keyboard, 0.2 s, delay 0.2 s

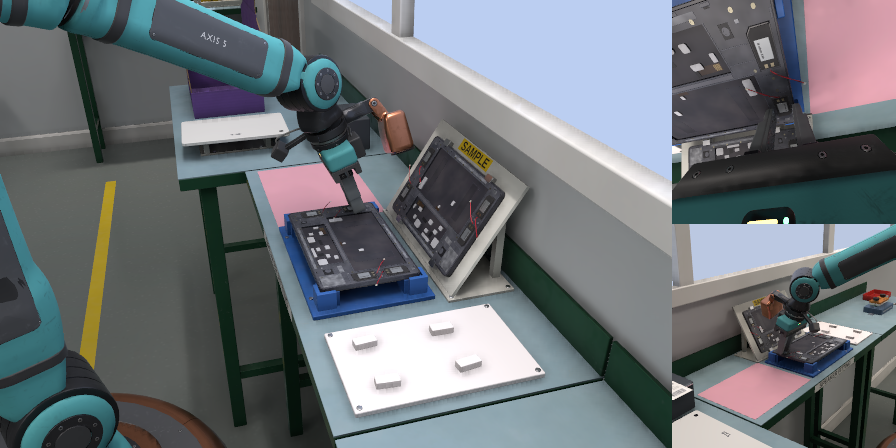R 20 480 963, 31 95 8, -26 0 97, 24. Camera 525, -1 48 88, 100 3 0

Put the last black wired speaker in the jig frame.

> a4 r13 s8 i1 e4 j1 z40
